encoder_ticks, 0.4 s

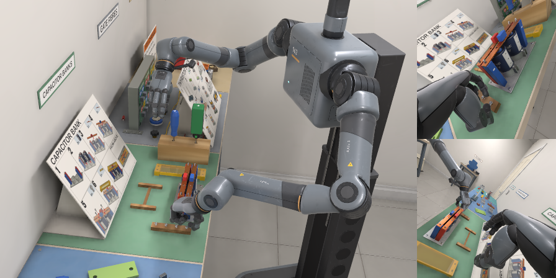R joints 14 50 -8 119 83 -71 -30, 527 -190 244, 9 19 -98, 42 88 21, 59, tips 17 9 124, 27 84 125, 6 84 125, -13 40 66. L joints 16 52 -45 107 53 -41 -8, 512 156 31, 2 -4 -100, -64 77 -4, 5, tips 17 -31 108, 25 -62 109, 6 -44 75, -13 -40 67. Torso joints 803. Base. Camera 799 1281 1056, -25 -82 -52, -97 25 6
2205,2615,1961,3396,2988,1238,1705,59,17,9,124,27,84,125,6,84,125,-13,40,66,2226,2636,1537,3261,2654,1583,1956,5,17,-31,108,25,-62,109,6,-44,75,-13,-40,67,803,0,0,2048

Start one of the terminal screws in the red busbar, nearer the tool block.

2204,2615,1962,3397,2988,1238,1705,59,17,8,123,27,85,125,6,84,125,-13,40,66,2221,2627,1532,3249,2646,1601,1949,5,17,-31,107,25,-62,109,6,-44,75,-13,-40,67,803,0,0,2048
